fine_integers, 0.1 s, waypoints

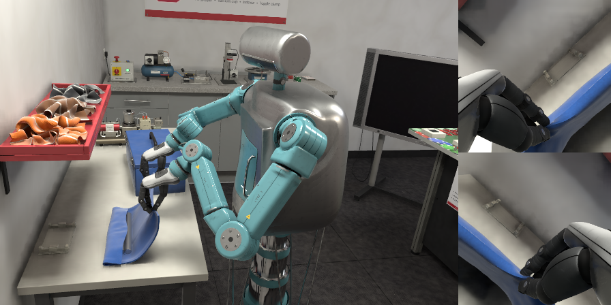R 425 -121 159, 14 0 -99, 99 -1 14, 0, tips 16 36 125, 22 51 126, 4 51 125. L 426 73 159, 14 0 -99, -99 1 -14, 0, tips 15 -37 124, 22 -50 126, 3 -51 125. Base. Camera 441 1133 768, -21 -91 -37, -98 20 6
42461,-12150,15928,21574,21349,1497,0,1557,3641,12459,2245,5096,12561,449,5062,12539,42650,7275,15910,-21371,21560,-1543,0,1453,-3715,12438,2246,-4991,12552,349,-5056,12521,0,0,0

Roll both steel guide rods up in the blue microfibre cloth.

40893,-12196,13687,21571,21357,1489,0,1665,5287,11800,2017,3925,12056,436,4634,12262,41098,7254,13724,-21368,21565,-1535,0,1660,-5420,11808,2009,-3816,12025,437,-4577,12241,62,0,1
